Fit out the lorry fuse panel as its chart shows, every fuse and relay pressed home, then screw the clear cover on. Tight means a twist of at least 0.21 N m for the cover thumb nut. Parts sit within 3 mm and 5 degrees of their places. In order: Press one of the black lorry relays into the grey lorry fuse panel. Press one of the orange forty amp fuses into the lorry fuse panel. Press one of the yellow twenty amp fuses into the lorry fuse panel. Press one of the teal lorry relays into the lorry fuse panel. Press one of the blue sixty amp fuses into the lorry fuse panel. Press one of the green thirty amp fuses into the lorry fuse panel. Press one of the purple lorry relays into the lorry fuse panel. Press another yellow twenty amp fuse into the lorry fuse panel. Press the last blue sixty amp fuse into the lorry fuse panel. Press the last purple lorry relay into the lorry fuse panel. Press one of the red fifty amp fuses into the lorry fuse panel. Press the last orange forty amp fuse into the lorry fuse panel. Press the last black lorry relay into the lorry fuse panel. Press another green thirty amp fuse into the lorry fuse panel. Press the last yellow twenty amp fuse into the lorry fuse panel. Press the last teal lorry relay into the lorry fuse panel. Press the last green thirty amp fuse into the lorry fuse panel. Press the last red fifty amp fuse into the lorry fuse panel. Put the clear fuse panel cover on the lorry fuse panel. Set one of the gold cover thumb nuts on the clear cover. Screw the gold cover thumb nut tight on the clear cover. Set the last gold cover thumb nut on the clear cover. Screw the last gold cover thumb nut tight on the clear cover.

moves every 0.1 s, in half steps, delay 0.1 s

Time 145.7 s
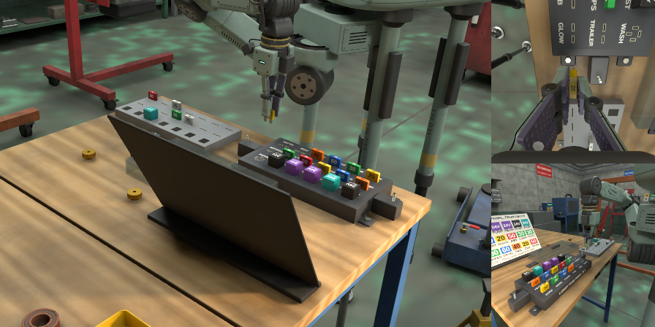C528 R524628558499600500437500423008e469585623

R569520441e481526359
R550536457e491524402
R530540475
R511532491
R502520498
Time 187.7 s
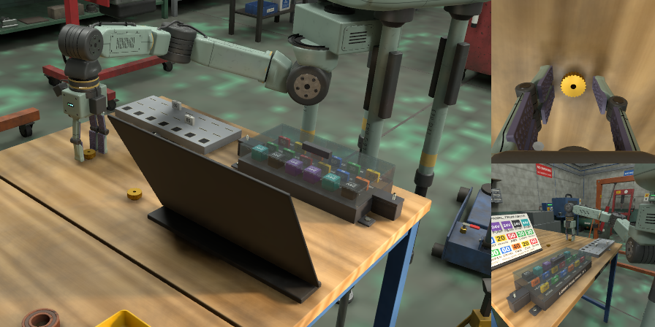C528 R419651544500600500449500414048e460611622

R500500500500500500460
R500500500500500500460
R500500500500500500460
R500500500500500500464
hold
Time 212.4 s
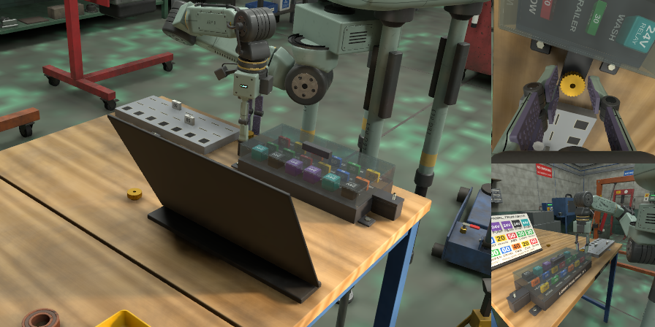C528 R508640556500600501484501401036e464600632

R500500500500390500500e496508496
R500500500500388500500e500500500
R500500500502388500500e504488504
R500500500502388500500e502492504
R500500500500390498500e500504498
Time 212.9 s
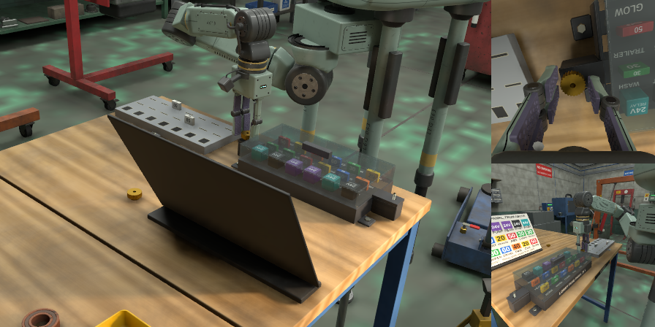C528 R508640556499600501570501428036e464600632

R500500500500388498500e496512496
R500500500500390500500e486532481
R500500500500398500500e479552470
R500502500502436500500
R500502500502478500500
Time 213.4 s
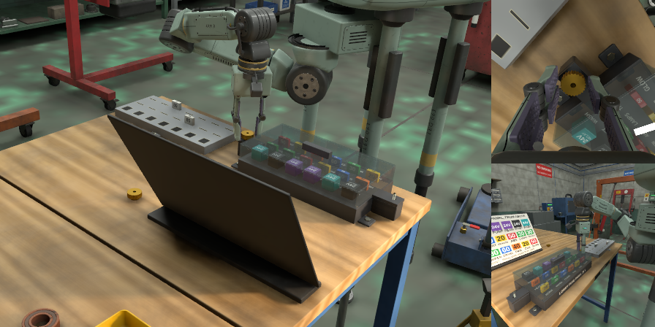C528 R508640556500600500596500527036e461608627

R500500500500496500500
R500500500500500500464
hold
hold
hold
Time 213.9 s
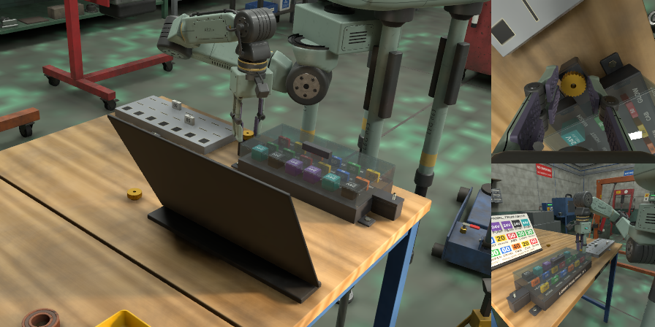C528 R508640556500600501595500532029e461608627

hold
hold
hold
hold
R498500500500508500500
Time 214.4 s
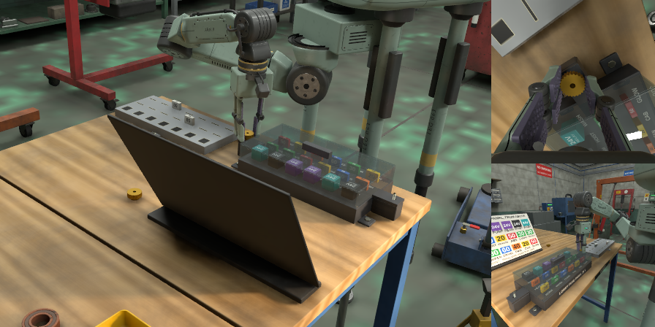C528 R508640556500600501595500531028e461608627

R498500500500546500500e512468521
R498500500498588500500
R498500500498608502500e530434539
R498500500500612502500e538424539
R498500500500612502500e530444525
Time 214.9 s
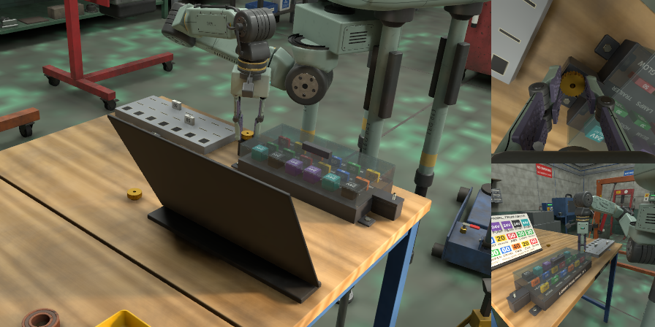C528 R508640556500600501595500468028e467595635

R498500500500612502500e517470512
R500500500500612502500e509482505
R500500500500610502500e502492502
R500500500500612502500e498502496
R500500500500610502500e498504498
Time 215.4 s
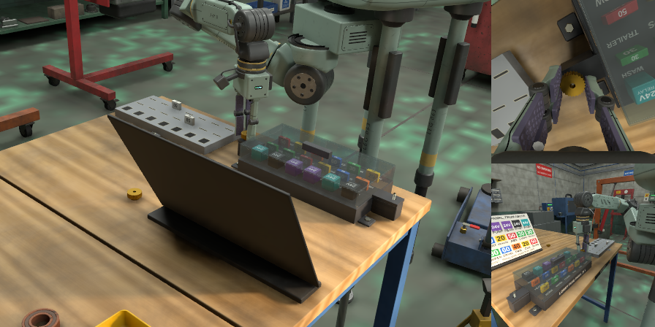C528 R508641556500600500520500402028e469591637

R500500500500612500500e504494502
R500500500500610500500e502496502
R500500500500614500500e500500500
R500500500500612500500e498504498
R500500500498610502500e500500500
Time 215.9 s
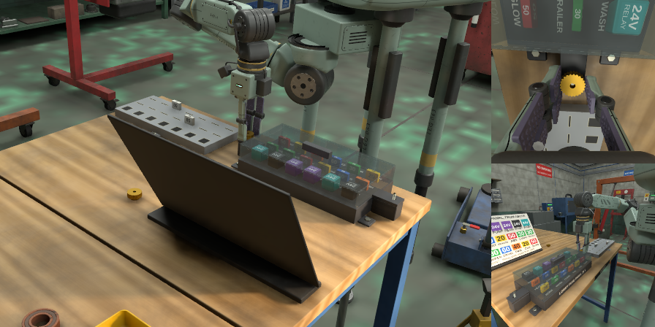C528 R508641556500600500426500433028e469591637

R500500500498612502500e498504498
R500500498498614502500e502496500
R500500498500610502500e504490502
R500500498498610502500e504494500
R500500498498612502500e498504496
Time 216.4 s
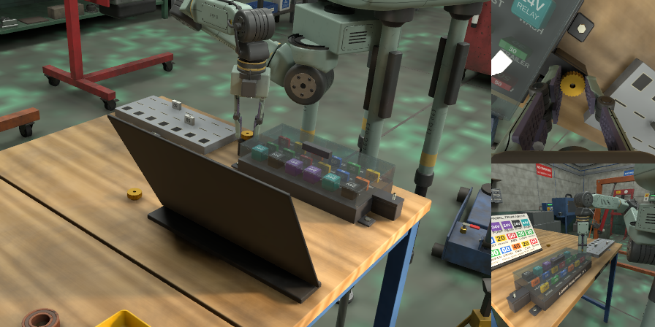C528 R508641556500600501405500530028e469591637

R500500498500614502500e498500496
R500500498500610502500e497502494
R500500498500612502500e502496498
R500500498500612502500e504490500
R500500498500612502500e504492498
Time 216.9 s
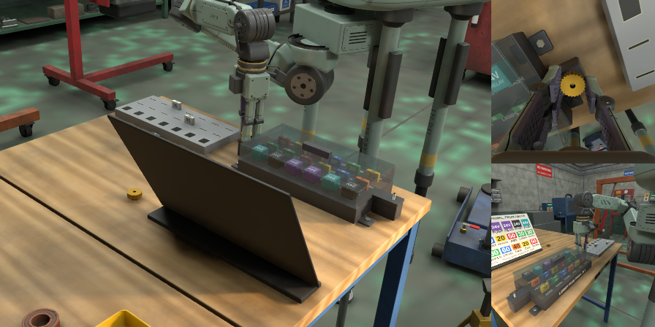C528 R508641556500600500478500598028e469591637

R500500498500610502500e502494498
R498500498500610502500e510480503
R498500498500606502500
R498500498500564502500
R498500498500524502500
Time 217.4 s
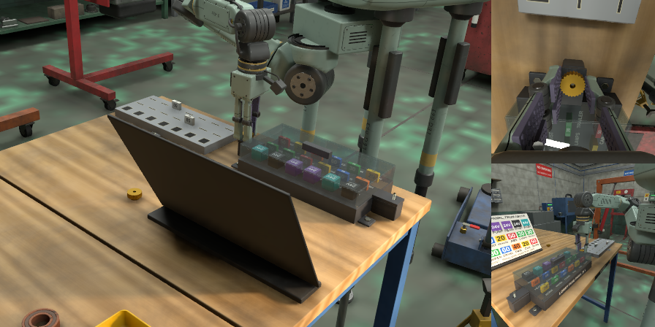C528 R508641556500600501569499573028e473585639

hold
hold
R498500498500500502510
R498500498500500502508
hold
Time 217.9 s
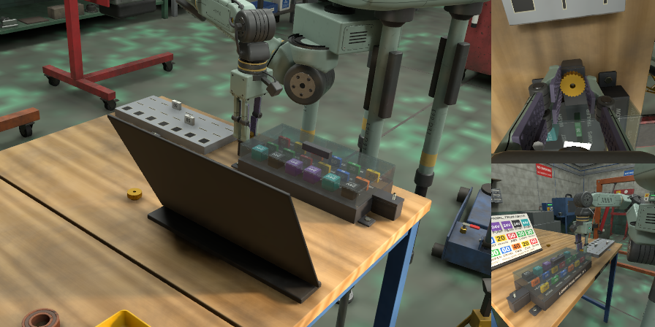C528 R508641556499600501572500569031e473584639

hold
R500500502500492500500
R500500500500454500500
R500500500500414500500
R500500500500398498500
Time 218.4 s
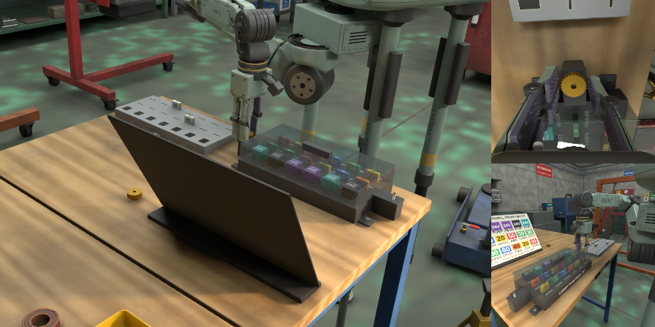C528 R508641556499600501561500579036e472587638

R500500500502394498500
R500500500502392500500e482536476
R502500500500394500500e497506494
R500500500500392500500e500502498
R500500500500396500500e498506498
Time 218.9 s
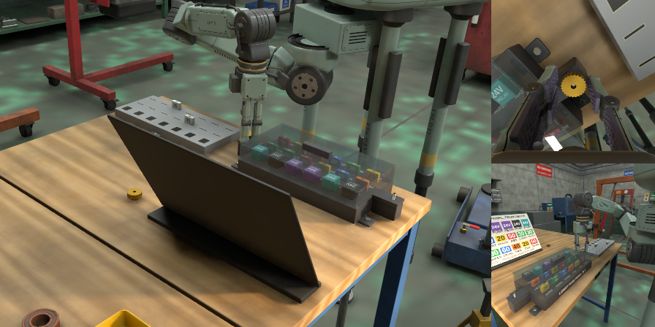C528 R508640556499600500458500591036e464600632

R500500500502394500500e500498500
R500500500502394500500e502494500
R500500500500394500500e500502498
R500500500500392500500e498506498
R500500500500394500500e500500500
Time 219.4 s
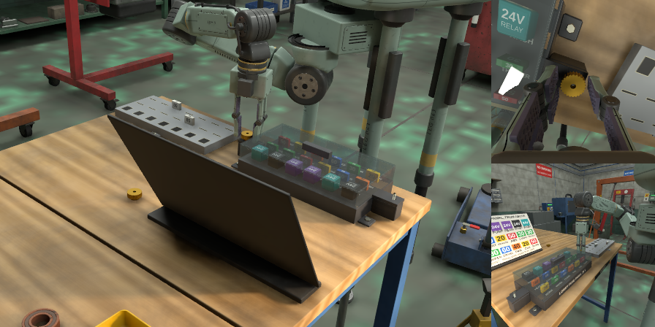C528 R508641556499600500401499514036e464601632

R500500500500394500500e500500504
R500500500502392500500e500500496
R500500500502392500500e498504496
R500500500500394498500e502498504
R500500500500394498500e505490508
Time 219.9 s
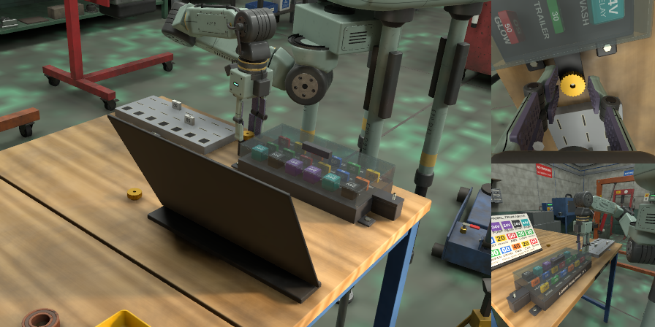C528 R508641556500600500435500424036e464601632

R500500500500392500500e504490504
R500500500500394500500e502498498
R500500500502394500500e496506496
R500500500502394500500e500498496
R500500500500392500500e500500500
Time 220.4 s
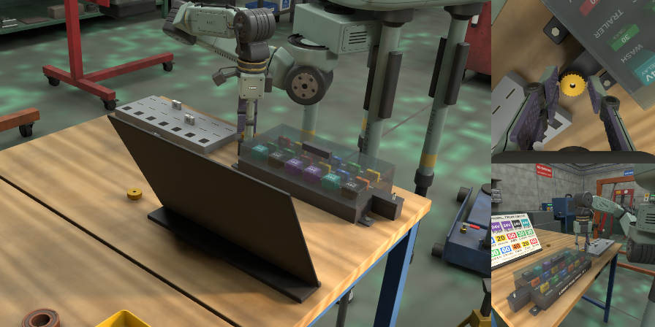C528 R508640556500600501529501404036e464600632

R500500500500392500500e498504500
R500500500500392500500e498504498
R500500500502394500500e500498500
R500500500502394498500e495508494
R500500500500402498500e496512496
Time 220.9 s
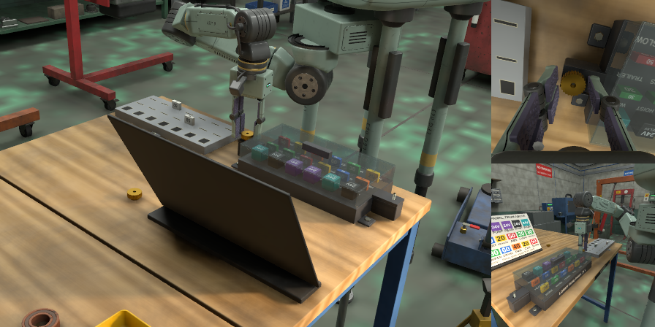C528 R508641556499600501596501473036e464601631

R500502500500438500500e498504498
hold
hold
R500500500500500500464
hold
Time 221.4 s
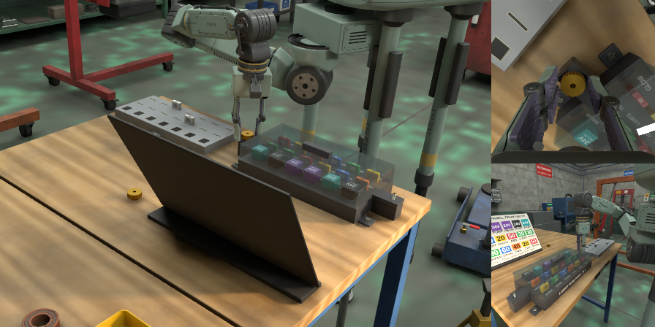C528 R508641556499600501599501510036e464602631

hold
hold
hold
hold
hold
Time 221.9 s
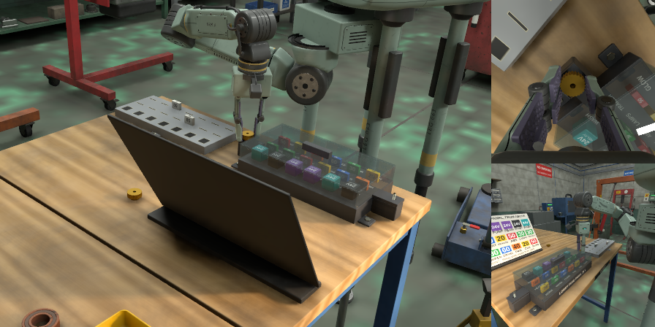C528 R508641556499600501599501511028e464602631

hold
R498500500500508500500
R498500500500544500500e514472517
R498500500500582500500
R500500500498600500500e535438531
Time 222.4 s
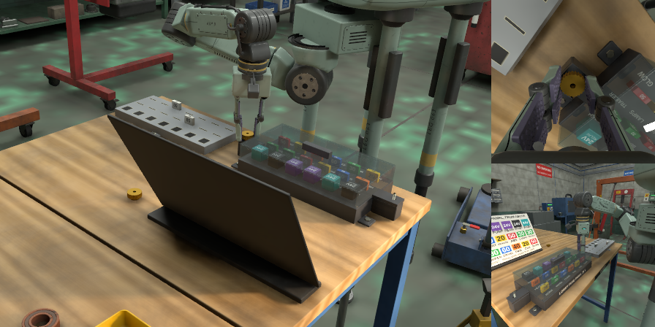C528 R508641556500600501599500489028e466597634

R500500500498606502500e524456522
R500500500500608502500e509484507
R500500500500604500500e504494504
R500500500500604500500e500500500
R500500500500604500500e496506498
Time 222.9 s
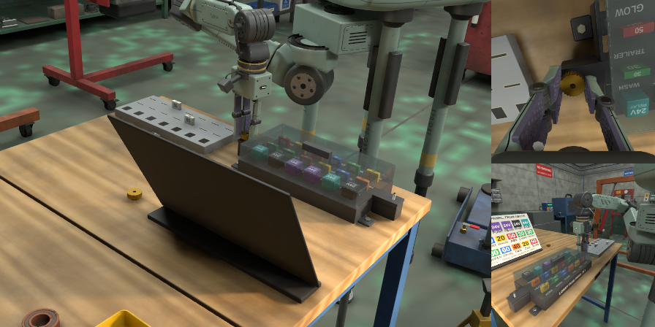C528 R508641556500600501546501411028e469591637

R500500500500604502500e496506498
R500500500500604502500e498504498
R500500500500606502500e502494502
R500500500498606500500e504494504
R500500500498604500500e502500502
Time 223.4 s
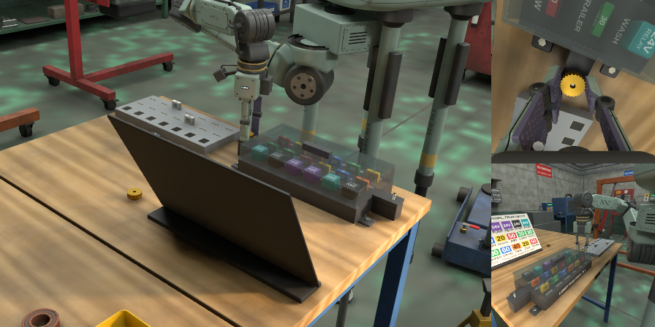C528 R508641556500600501452501412028e469591637

R500500500498604502500e500502500
R500500500498604502500e502498502
R500500500498604502500e504494502
R500500498498604502500e500498500
R500500498498604502500e500500498
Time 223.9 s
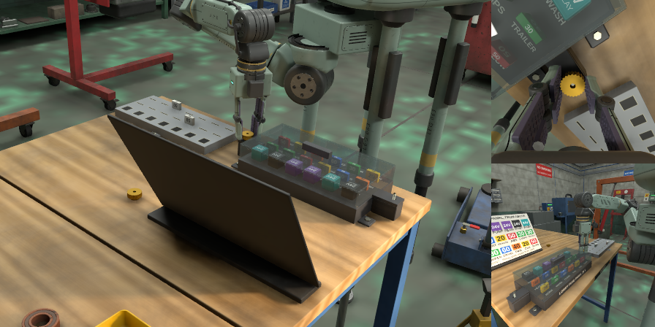C528 R508641556500600501400500491028e469591637

R500500498498604502500e498506496
R500500498498604502500e500502496
R500500498500602502500e502494498
R500500498500606504500e499496494
R500500498500608504500e500496496
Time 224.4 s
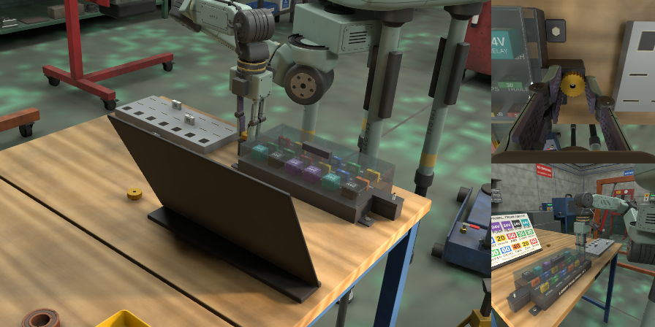C528 R508641556500600500436500577028e469592637

R500500498500608502500e504492498
R500500498500608500500e504490502
R498500498498604500500e498504498
R500500498498564500500e496508496
R500500498500526500500
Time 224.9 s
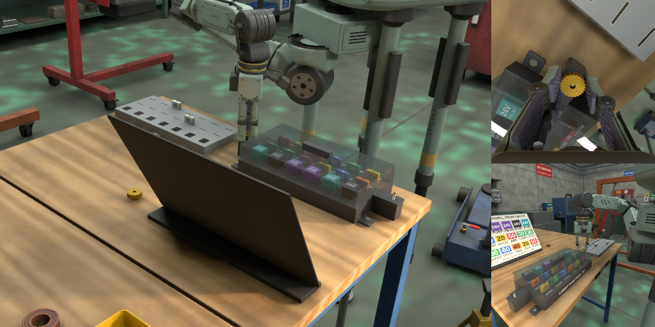C528 R508641556499600501522500598028e469592636

hold
hold
R498500498500504500510
R498500500500504500507
R500500500
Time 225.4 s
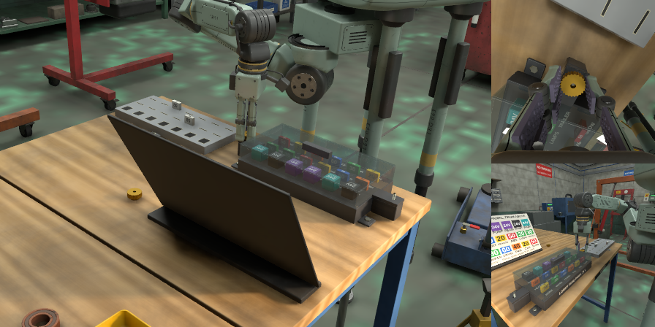C528 R508641556500600501527500596033e469592636

hold
R500496500
R500484500
R498470500500498500500
R491446493500494502500
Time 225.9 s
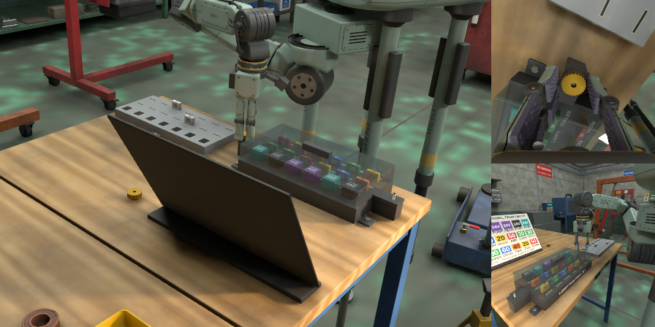C528 R508638556500600501527499596035e469591636

R482430482500488502500
R467444467500476500500
R452470456500468500500
R443490449500464500500
R443498447500462500513
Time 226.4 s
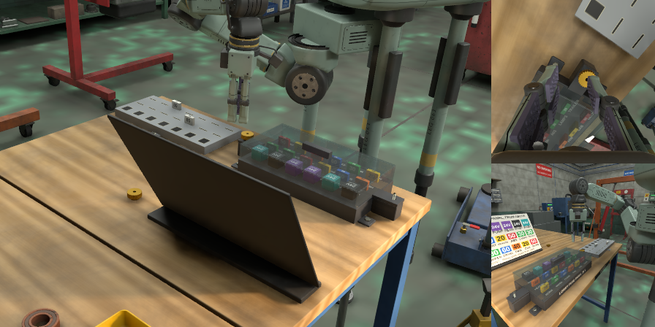C528 R500626548499600500508500600035e467591627

R443500447500462500500
R443502449500462502500
R445502449500462502500e499496466
R445502449500462502500e503486470
R445500449498464502500e499498464
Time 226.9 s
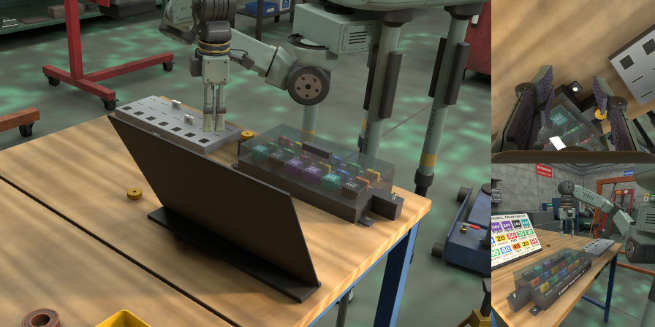C528 R485626534500600501473499596048e464594616

R443500447498464502500e494512456
R441502447500462502500e496516452
R445502449500462500500e502500460
R445504449498462500500e509486463
R445506451498464502500e506494459
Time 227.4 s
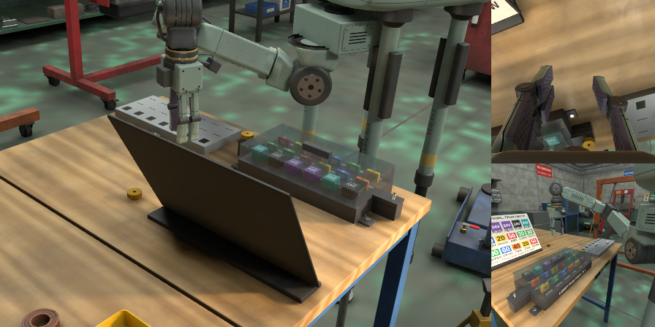C528 R470626520500600501442499581048e465595604

R443516449498462502500e502510454
R443528449498462502500
R445544449498464502500
R449558452500466502500
R463566465500474502500
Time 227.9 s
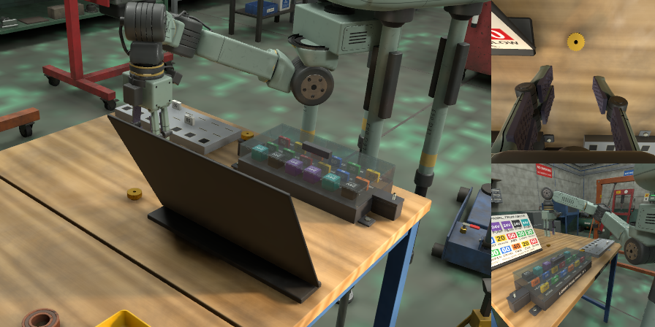C528 R455633507500600500418500557048e465601591

R476566480498486502500e493528491
R489548491498494502500
R496532498
R500514500
R500504500
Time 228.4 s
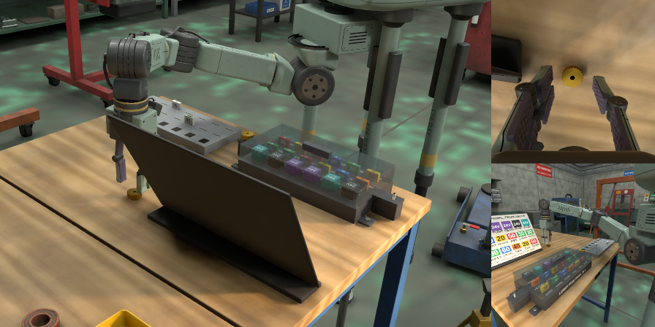C528 R451646503499600500412499548048e463606590

hold
hold
R502514500
R504526500
R502528500
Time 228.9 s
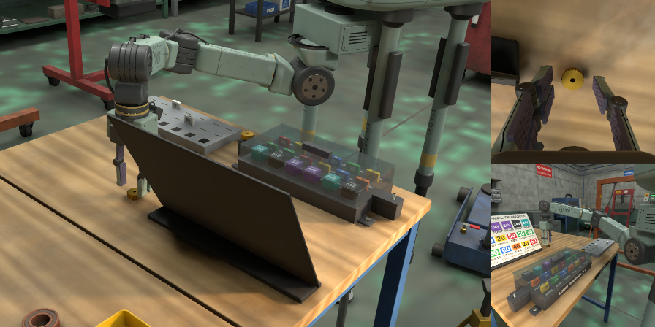C528 R451649502499600500412499548048e463608590

R500520500
R500510500
hold
hold
R500500500500500500460
R500500500500500500460
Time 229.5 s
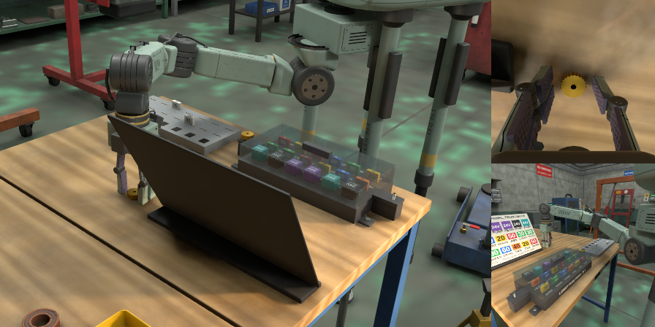C528 R451652502499600500412499548048e462609590

R500500500500500500460
R500500500500500500460
hold
hold
hold
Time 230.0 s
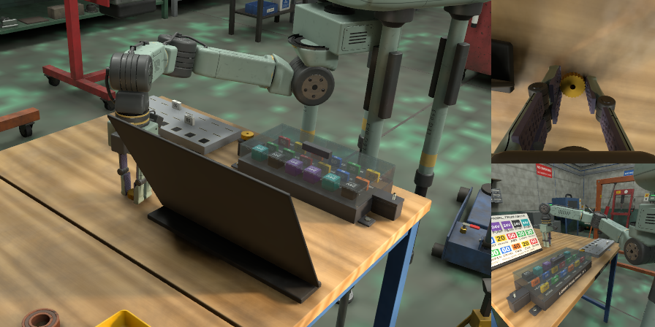C528 R451652503499600500412499548028e462609591

hold
hold
hold
R500492500
R500478500
